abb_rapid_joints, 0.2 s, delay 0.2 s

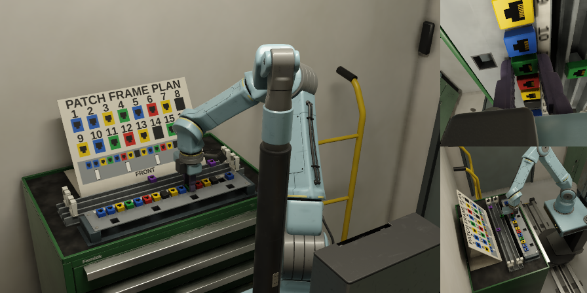R joints 34 34 56 113 -52 61 -65, 501 57 56, 0 0 -100, 100 0 0, 25. Torso joints 544. Base. Camera -706 669 886, 77 -45 -46, -50 -87 1
MoveAbsJ [33.7,33.5,56.2,113.4,-51.7,60.7,-65.3], vmax, fine, tool0;
g_MoveTo 24.5;
Set_torso [544.1];
Set_base [0.0,0.0,0.0];

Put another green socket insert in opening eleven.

MoveAbsJ [34.0,33.3,56.4,113.0,-51.3,61.4,-66.1], vmax, fine, tool0;
g_MoveTo 34.7;
